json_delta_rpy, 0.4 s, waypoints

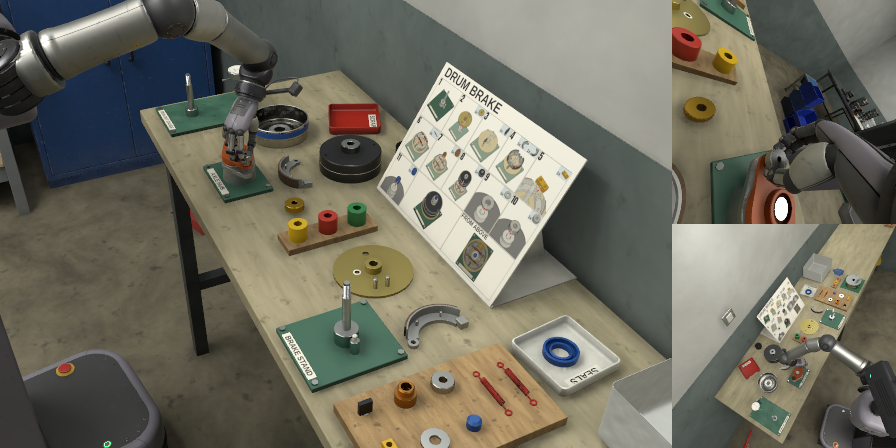R 473 -201 92, 0 0 -100, -89 -46 0, 20, tips 14 24 104, 20 56 105, 4 56 104, -8 34 54. Base. Camera -157 -1414 898, 47 66 -59, 82 -58 0

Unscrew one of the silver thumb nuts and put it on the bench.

{"arm": {"position": {"x": -0.4, "y": -0.8, "z": 0.3}, "rotation": {"roll": -0.3, "pitch": 0.1, "yaw": 60.0}, "grip": 0.06, "thumb": {"thumb_x": 2.9, "thumb_y": 30.6, "thumb_z": -13.9}, "index": {"index_x": -2.2, "index_y": -15.9, "index_z": -6.0}, "middle": {"middle_x": 0.5, "middle_y": -15.7, "middle_z": -6.8}, "ring": {"ring_x": 0.2, "ring_y": 0.0, "ring_z": -3.6}}, "base": {"forward": -0.1, "left": -0.1, "turn_left": 0.0}}
